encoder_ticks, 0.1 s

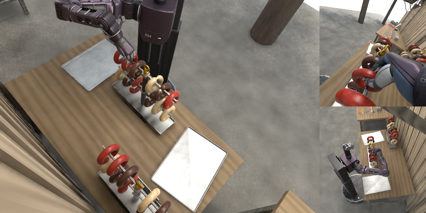R joints 103 58 -76 130 112 -66 22, 346 -68 319, -20 12 -97, 53 84 -1, 10, tips 13 22 104, 14 54 105, 5 37 59, -8 34 53, -17 33 48. Torso joints 597. Base. Camera 1080 137 1158, -51 -1 -86, -22 97 12
3217,2713,1185,3526,3319,1299,2299,10,13,22,104,14,54,105,5,37,59,-8,34,53,-17,33,48,597,0,0,2048

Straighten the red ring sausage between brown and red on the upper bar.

3218,2712,1186,3526,3320,1299,2300,0,15,40,98,16,36,99,5,37,56,-8,34,51,-17,34,46,597,0,0,2048
